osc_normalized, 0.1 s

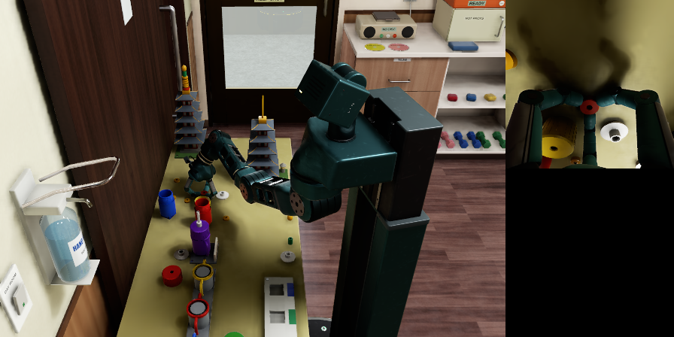R 306 -538 717, 0 1 -100, -100 -1 0, 22, tips 0 -20 135, 16 9 135, -17 10 135. Base. Camera 431 860 1808, -18 -80 -57, -97 23 -1

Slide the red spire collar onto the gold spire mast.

[-0.003, 0.000, 0.043, 0.000, 0.000, -0.014, 0.90, 0.000, 0.000, 0.000, 0.000, 0.000, 0.000, 0.000, 0.000, 0.000, 0.000, 0.000, 0.000]
